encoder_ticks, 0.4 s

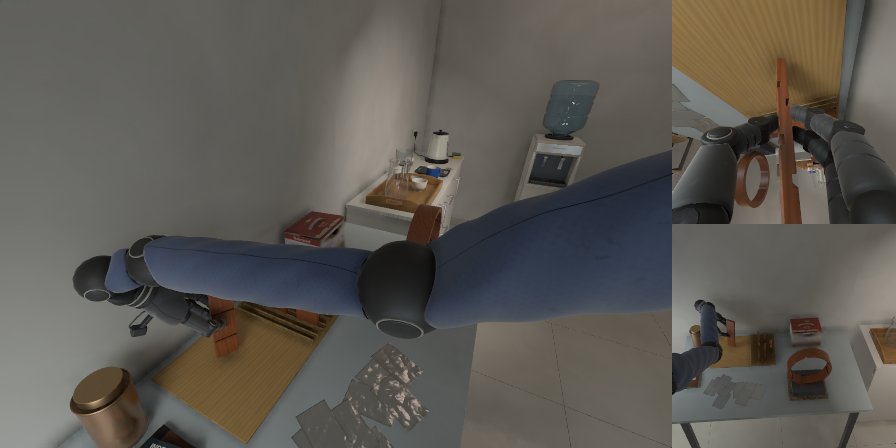R joints 44 24 -11 45 -31 -109 64, 856 -643 137, -39 -49 -78, 71 -69 8, 10, tips 0 -16 176, 15 15 178, -15 17 178. Torso joints 912. Base. Camera 509 -146 657, 11 -89 -45, -99 -12 0
2544,2321,1920,2561,1698,808,2779,10,0,-16,176,15,15,178,-15,17,178,912,0,0,2048

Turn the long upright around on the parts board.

2559,2316,1900,2528,1673,809,2788,0,0,-2,171,15,4,174,-15,5,173,913,0,0,2048
